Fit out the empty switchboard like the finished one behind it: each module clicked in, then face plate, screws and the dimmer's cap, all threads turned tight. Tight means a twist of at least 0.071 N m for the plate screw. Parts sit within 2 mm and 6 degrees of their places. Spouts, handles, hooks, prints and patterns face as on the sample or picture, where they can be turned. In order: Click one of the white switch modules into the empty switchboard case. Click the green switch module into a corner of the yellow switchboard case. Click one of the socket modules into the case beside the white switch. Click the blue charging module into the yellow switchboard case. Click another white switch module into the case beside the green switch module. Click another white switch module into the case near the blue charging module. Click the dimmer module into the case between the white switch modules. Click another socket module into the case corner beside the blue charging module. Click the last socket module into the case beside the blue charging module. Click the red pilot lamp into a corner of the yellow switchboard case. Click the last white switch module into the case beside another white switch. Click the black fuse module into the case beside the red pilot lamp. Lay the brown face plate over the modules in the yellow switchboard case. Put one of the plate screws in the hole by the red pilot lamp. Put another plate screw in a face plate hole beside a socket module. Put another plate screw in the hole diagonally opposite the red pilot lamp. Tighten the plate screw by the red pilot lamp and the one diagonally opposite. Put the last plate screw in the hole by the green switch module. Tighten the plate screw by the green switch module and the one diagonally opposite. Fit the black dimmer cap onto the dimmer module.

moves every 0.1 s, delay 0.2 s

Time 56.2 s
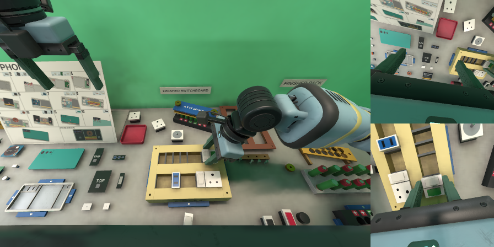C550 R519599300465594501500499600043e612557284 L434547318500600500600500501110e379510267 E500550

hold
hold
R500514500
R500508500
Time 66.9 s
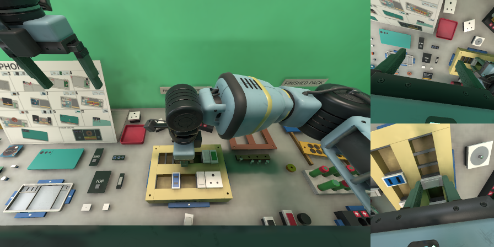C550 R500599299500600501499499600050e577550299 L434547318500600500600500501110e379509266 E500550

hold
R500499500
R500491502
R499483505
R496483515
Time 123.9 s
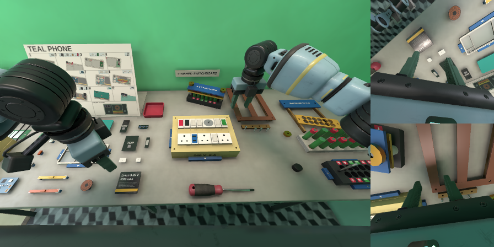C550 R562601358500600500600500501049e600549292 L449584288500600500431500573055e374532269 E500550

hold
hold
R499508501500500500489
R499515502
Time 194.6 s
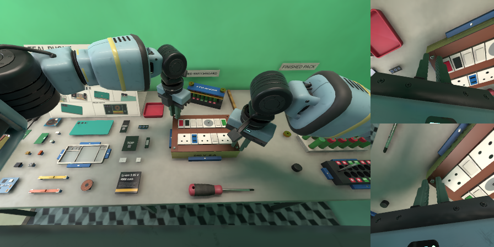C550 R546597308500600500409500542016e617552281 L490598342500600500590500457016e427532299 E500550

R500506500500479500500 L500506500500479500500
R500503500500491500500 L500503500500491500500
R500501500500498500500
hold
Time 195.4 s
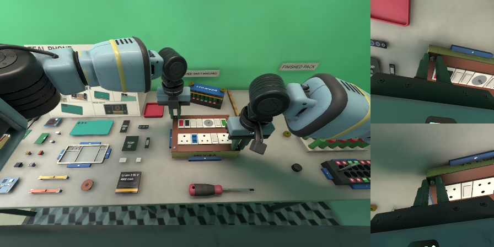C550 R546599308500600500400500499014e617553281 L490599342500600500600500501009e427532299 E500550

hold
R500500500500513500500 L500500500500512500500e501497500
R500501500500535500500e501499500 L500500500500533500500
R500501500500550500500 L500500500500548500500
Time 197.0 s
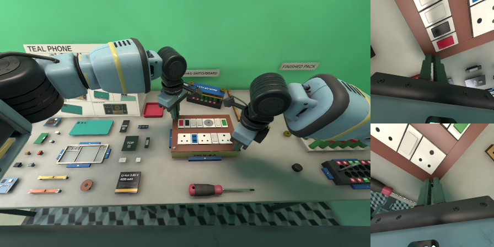C550 R546599307500600500577500563007e616555281 L490599342500600500430500428007e426536299 E500550

R500501500500515500500 L500500500499516500500e501499500
R500501500500509500500 L499500500499509500500
hold
hold
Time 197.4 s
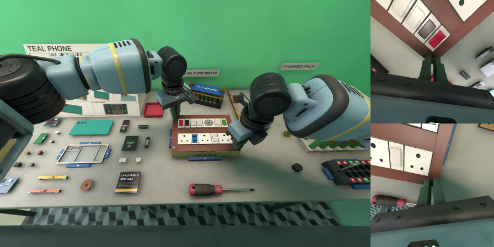C550 R546598307500600500591500541007e616555281 L490599342501600500414500448007e426536299 E500550

R500501500500500500512 L499500500500501501510
L500500500500501501509
L500500500500500500500
hold
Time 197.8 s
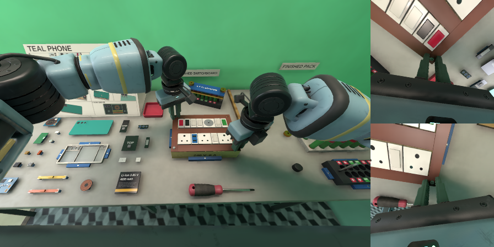C550 R546599307500600500592500540019e616556281 L490599342500600500414500450016e427536299 E500550

R500499501 L500500499500499500500
R502492502500498500500 L500495494500494500500
R506485504500495500500 L500491489501486500500
R516486510500483500500e509488494 L500492483501471500500
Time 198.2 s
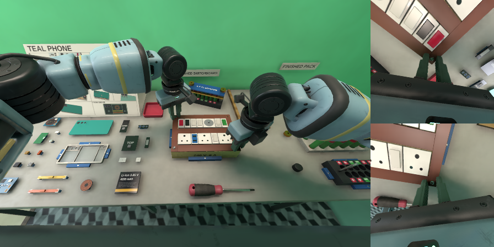C550 R546597308500600500591500541019e616555281 L490598340500600500416500446016e426536299 E500550

R526493516500469500500e514490489 L500496480500458500500
R532499521500462500500e515494487 L501499480499454500500e492492498
R534504522500459500500e514498487 L501500480499455500500e494493497
R534505522500458500500e513498487 L500500480500456500500e493494498
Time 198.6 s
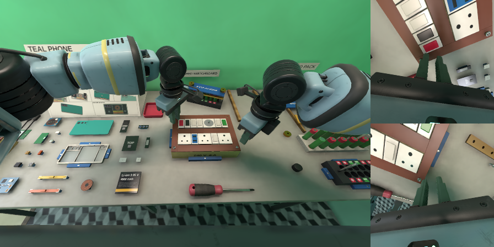C550 R556594314500600500569500573019e622551277 L491596333500600500455500410016e422533298 E500550

R535506522500458500500 L500500481500456500500e494495498
R535506522500458500500 L500500481500456500500e494495498
R535506523501458500500 L500500480500455500500e496495498
R535506523501457500500 L500501479499454500500e495495498
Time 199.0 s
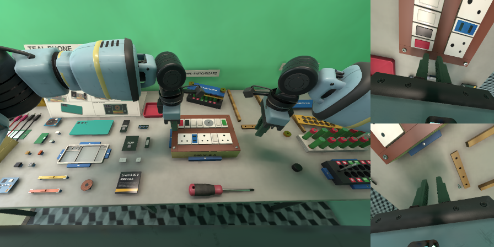C550 R571596324499600499513501599019e627551272 L491596324500600501519501402016e419530297 E500550

R532506521501460499500 L501499480500453500500e496492498
R527510517500465499500 L500501479499451500500e497493498
R518510512500476500500 L500499479500450500500e498492498
R509510506500486500500 L500500478500450500500e499492498
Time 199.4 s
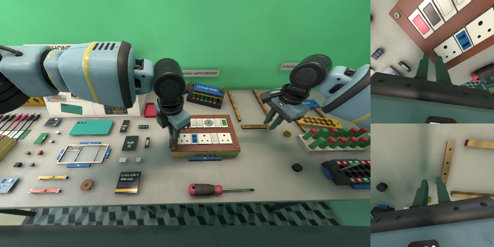C550 R585599332500600500457500590019e628550270 L491596315500600500578500438016e418527296 E500550

R503507502 L500500480500458500500e499492498
R500503500501498500500 L500500484499471500500
L500500491499485500500
L500500496500494500500
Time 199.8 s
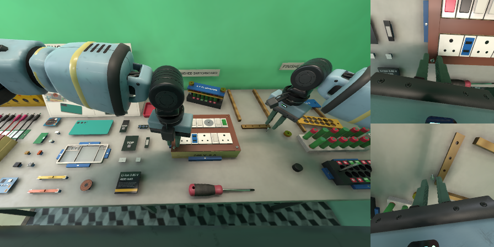C550 R587602334500600500445500584019e629551269 L491595307500600500600500493016e417524295 E500550

hold
hold
R500501500
R500507500499500500500
R501513500
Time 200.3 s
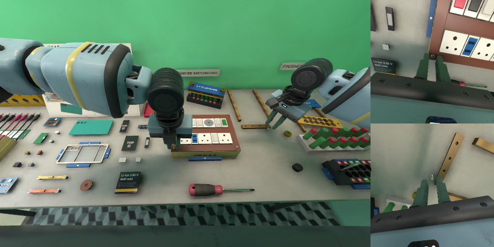C550 R587602334500600500445500584019e629551269 L491595306500600500600500498016e417523295 E500550

R500513500
R500509500
R500505500
hold
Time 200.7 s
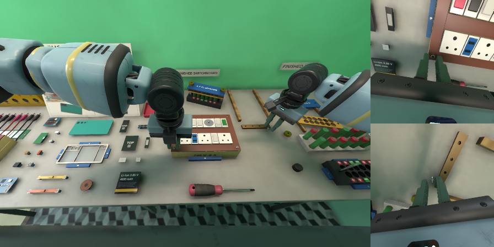C550 R587607334500600499445500584019e628553269 L491595306500600500600500498016e417523295 E500550

hold
hold
R500500500500500499481
hold
R500500500500500500500
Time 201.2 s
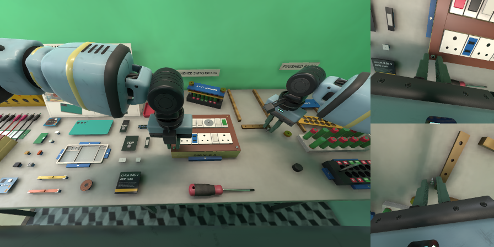C550 R588607334500600499445500584019e628553269 L491595306500600500600500498016e417523295 E500550

hold
R500494500
R500484500500498500500
R493475502500490500500
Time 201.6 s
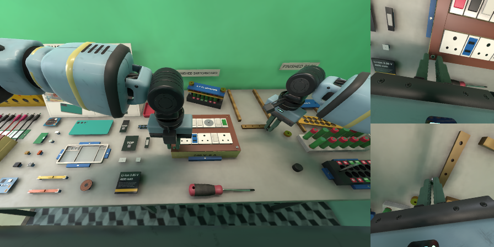C550 R588607334500600499445501584007e628553269 L491595306500600500600500498016e417523295 E500550

R481472504500477500500
R465476507500464500500
R451483510500455500500e473493528
R443488511500451500500e466492532
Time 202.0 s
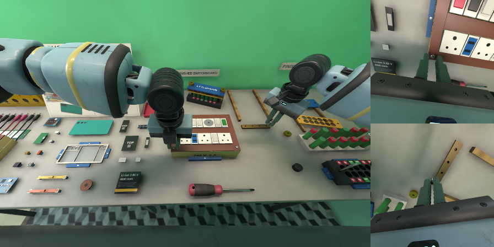C550 R582597335500600500427500568007e624550274 L491595306500600500600500498016e417523295 E500550

R442491511500451500500e463493531
R448493510500456500500
R457493509500464500500
R469496506500474500500
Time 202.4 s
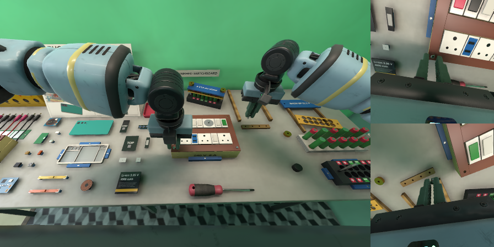C550 R558592340501600500400501503007e609547287 L491596306500600500600500498016e417524295 E500550

R481500504500485500500
R490501502501494500500
R496501501501498501500
hold
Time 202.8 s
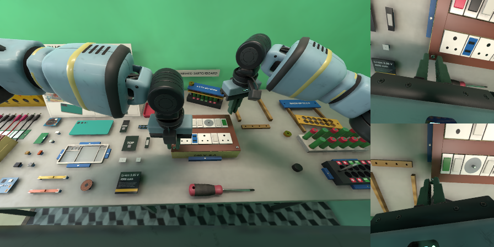C550 R546591342501600500404501470007e601547292 L491596306500600500600500498016e417524295 E500550

R501500500
hold
hold
R500505501 L500503501
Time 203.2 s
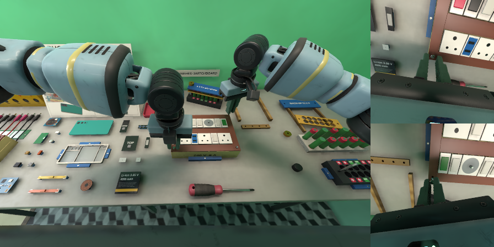C550 R545591342500600501405500469007e602547291 L491596306500600500600500498016e417524295 E500550

R499510502 L500506502
R499511501 L500506501
R500508501 L500504500
R500506500
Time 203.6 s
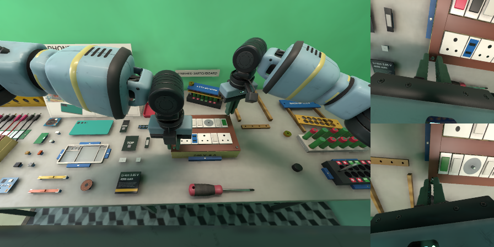C550 R545594343500600500405500470007e601549291 L491598306500600500600500498016e417525296 E500550

R500505500 L501501500
R500503500
hold
hold
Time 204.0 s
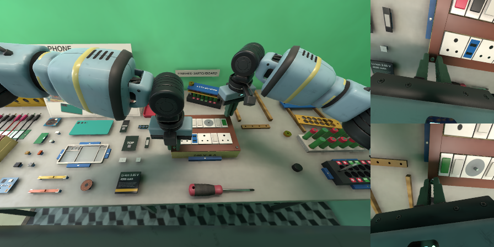C550 R545596343500600501405500470007e601550291 L491598306500600500600500498016e417525296 E500550

R500503500
R500505500
R500505500
R500504500
hold
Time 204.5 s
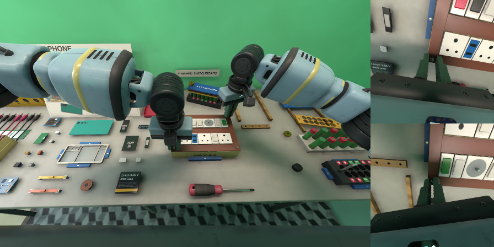C550 R545598343500600500405500470007e601551291 L491598306500600500600500498016e417525296 E500550

hold
L500500500500500500484
hold
hold
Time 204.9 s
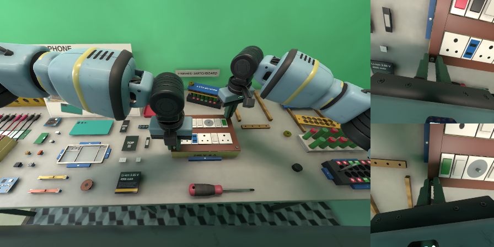C550 R545598343500600500405500470007e601551291 L491598306500600500600500498016e417525296 E500550

hold
R500502500500512500500 L499500500500513500500
R500502500500535500500e499498501 L499500500499535500500
R500502500500551500500 L499500500499550500500
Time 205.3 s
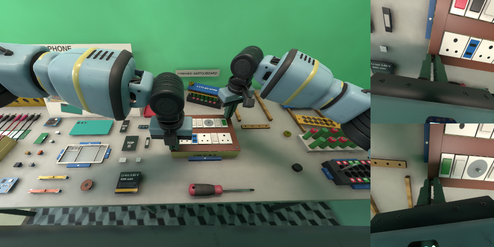C550 R545598343500600500404500472007e601551291 L491598306500600500600500496008e417525296 E500550

R500502500500556500500 L499500500500555500500e499505501
R500502500500556500500 L499500500500556500500
R500502500500556500500 L500500500500556500500e500503501
R499502500500557500500 L499500500500556500500
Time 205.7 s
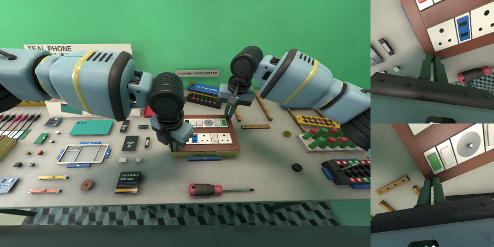C550 R545599343500600500410500543007e601552291 L491599306500600500572500430008e416529296 E500550

R499502500500557500500 L499500500500556500500e500502501
R499502500500557500500e499502500 L499500500500556500500
R499502500500557500500 L499500500500556500500
R499502501500557501500 L499500501500556501500
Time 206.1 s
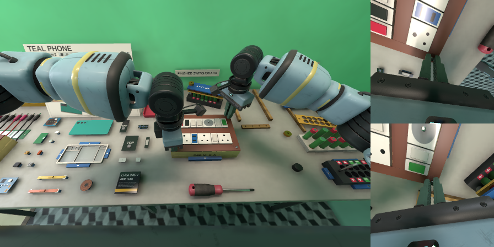C550 R545598343500600500471501596007e600553291 L491598306500600500496500400008e416528296 E500550

R499502501500556500500 L499500501500555501500
R499502501501556500500e499505500 L500500501500555500500e500503499
R499502501501556500500 L500500501500556500500
R499502501501556501500 L500500501500556500500
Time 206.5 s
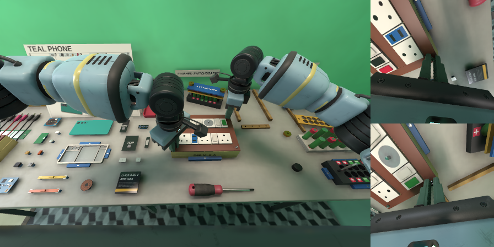C550 R545598343500600499552501585007e600555291 L491598306500600500424500435008e416531297 E500550

R499502501500556501500e500503499 L500500501500556500500e500502501
R499502501500556500500 L500500501500556500500
R499502501501556500500 L500500501500556500500e499501500
R499502501501556501500 L500500501500555500500
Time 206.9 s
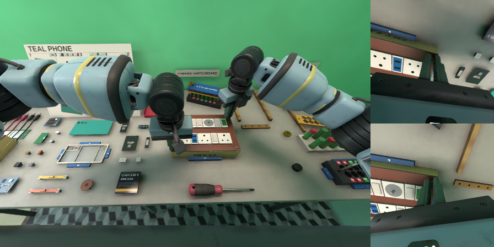C550 R545599343500600500598500519007e600557291 L491599306500600500401500514008e416533297 E500550

R500502501501557501500 L500500501500556500500e499502500
R500502501500557500500 L500500501500549500500
R500501501500556500500e498504500 L500500501500536500500
R500501501501549500500 L500500501500523500500
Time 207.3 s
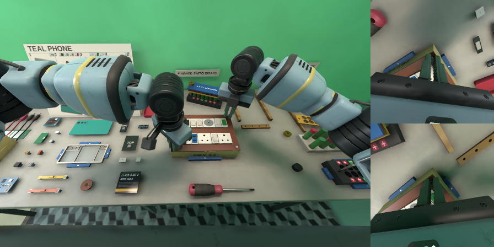C550 R545598343500600500579500439007e599560291 L491598306500600500442500582008e415534297 E500550

R500501501501536500500 L500500501500515500500
R500501501500524500500e502496500 L500500501500509500500
R500502501500515501500
R500502501501509500500e503494500
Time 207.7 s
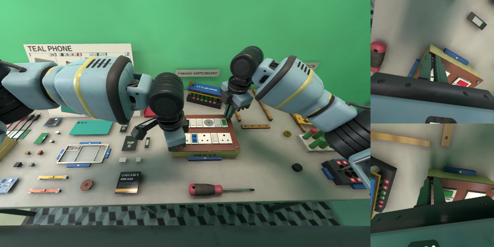C550 R545598343500600500528500404007e599560291 L491598306500600500472500596008e415535297 E500550

hold
hold
hold
R500502501500499500510 L500500501500500500510
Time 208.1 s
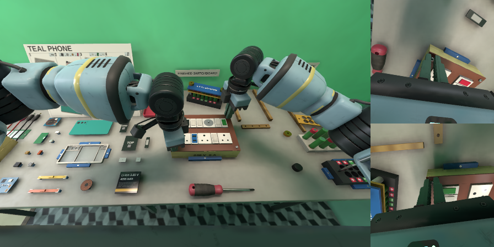C550 R545598343500600501516501401007e600558291 L491598306500600500473500596008e415535297 E500550

R500502501500499500508 L500500501500500500508
hold
hold
R500498500500495500500 L500499499500495500500
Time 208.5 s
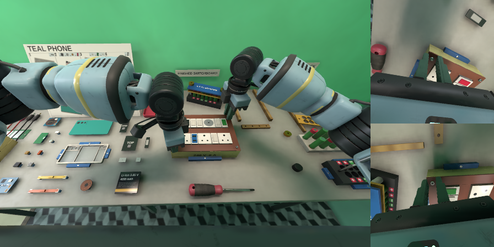C550 R545599343500600500517500401015e599558291 L491598306500600500473500596016e415535297 E500550

R500495500500486500500 L500497499500485500500e499493499
R500494500500472500500 L500497500500472500500
R500497500500456500500 L500498500500458500500
R500501499500447500500 L500501499500449500500
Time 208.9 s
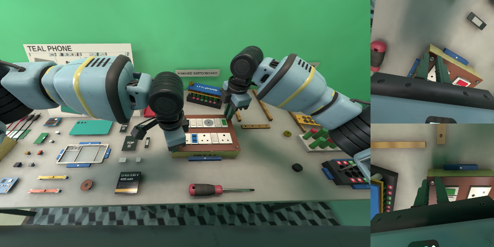C550 R545598343500600501531501405015e600557291 L491598306500600500458500591016e415533296 E500550

R500500500500444500500 L500500500500445500500e502495500
R500499500499444500500 L500500500500445500500
R500500500499444500500e501493501 L500499500500445501500
R500499500500444500500 L500499500500445501500
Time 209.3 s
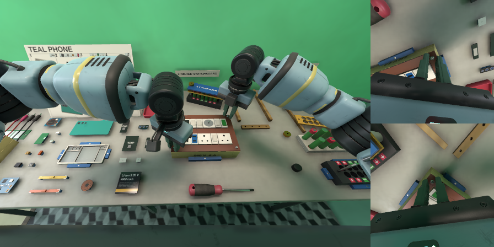C550 R545597343500600500589501454015e600556291 L491597306500600500407500537016e415532296 E500550

R500500499500444500500 L500500500500446500500
R500501500500444500500 L500501500500446500500e501496500
R500500500500444500500e500495501 L500500500500445500500
R500500500500444500500 L500500500500445500500
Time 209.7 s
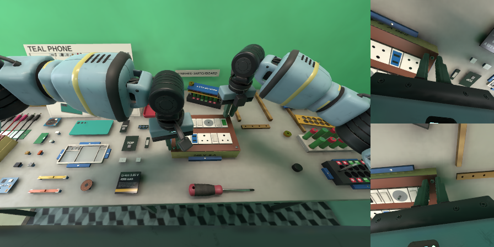C550 R545597343499600500593501536015e601554291 L491597306500600500409500458016e416530296 E500550

R500499500500444500500 L500499500501446500500
R501503499499444499500 L500502499500445500500
R500500500500444500500e500494501 L500500500500445500500
R500500500500444500500 L500500500500446500500
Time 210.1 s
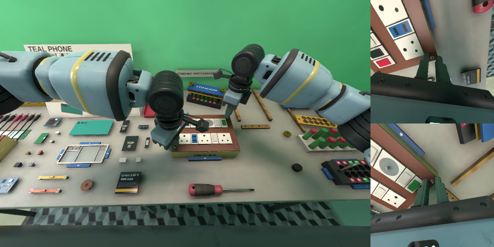C550 R545597343499600499536501593015e601552291 L491597306500600500468500405016e416529296 E500550

R501499500500444500500 L500500500500446500500e502492499
R500500500500444500500 L500500500500445500500
R500500500500444500500 L500500500500445500500
R500500500500444500500 L500500500500445500500e501494499
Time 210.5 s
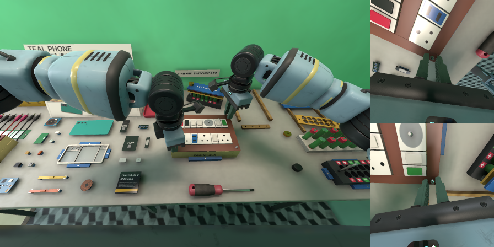C550 R545597343500600499455501589015e601551291 L491597306500600500547500412016e416526296 E500550

R500500500500444500500e501495500 L500500500500446500500
R500501500500451500500 L500501500500453500500
R500502501500464500500 L500502500500465500500
R500505500500479500500 L499504500499478500500
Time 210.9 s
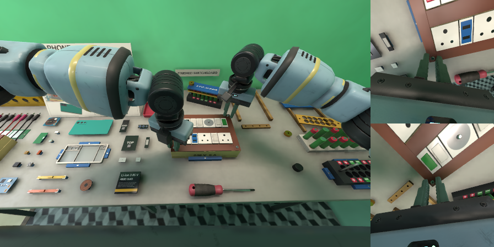C550 R545597343500600500404500527015e601549291 L491597306500600500596500473016e417524295 E500550

R500502500500491500500 L500502500
L500501500500498500500
hold
hold
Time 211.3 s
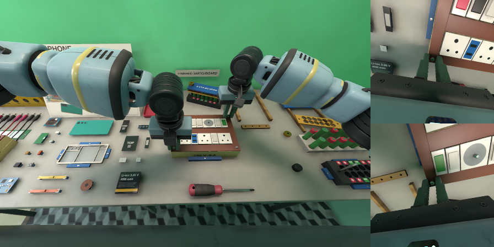C550 R545598343501600500400501500015e601550291 L491598306500600500600500500016e417524296 E500550

R500500500500500500485 L500500500500500500485
hold
hold
hold
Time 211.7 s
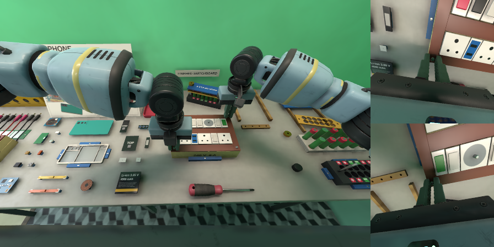C550 R545598343500600500400500500008e601550291 L491598306500600500600500500008e417524296 E500550

R500500501500513500500 L499500500500513500500
R500500501500536500500 L499500500500535500500
R500500501501552500500e500500500 L499500500500551500500e499504501
R501500500501557500500 L499500500500556500500
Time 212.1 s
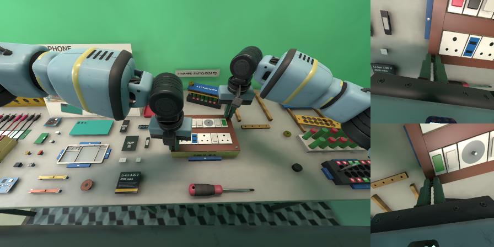C550 R545598343500600499403501524007e601551292 L491599306500600500597500477008e417526296 E500550

R501500500500558500500 L499500500500556500500
R501500500500558500500 L499500500500556500500e499505501
R500500501500558500500 L499500500500557500500
R500500500500558500500e500501500 L499500500500557500500e500503500
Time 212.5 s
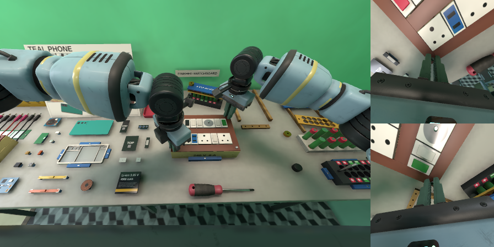C550 R545599343500600499455500589007e601552291 L491599306500600500548500413008e416528296 E500550

R500500500500558500500 L499500500500557500500
R500500500500557500500 L499500500500556500500
R500500500500557500500 L499500500500556500500e500502501
R500500500500558500500e500502500 L499500500500557501500
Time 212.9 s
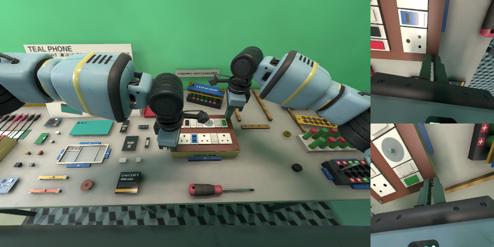C550 R545599343499600500538501593007e601553291 L491599306500600500467500405008e416530296 E500550

R500500500500558500500 L499500500500557501500
R500500500500557500500 L499500500500557500500
R500500500500557500500 L499500500500556500500
R500500500500557500500e499503500 L499500500500556500500e499503500
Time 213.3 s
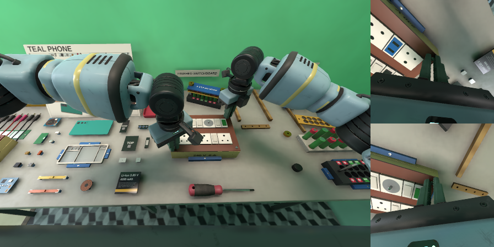C550 R545599343499600500595501532007e601555291 L491599306500600500408500462008e416531296 E500550

R500500500500558500500 L500500500500556500500
R499500500500557500500 L500500500500556500500
R499500500500557500500e499503500 L500500500500556500500e499502500
R499500500500557500500 L500500500500556500500
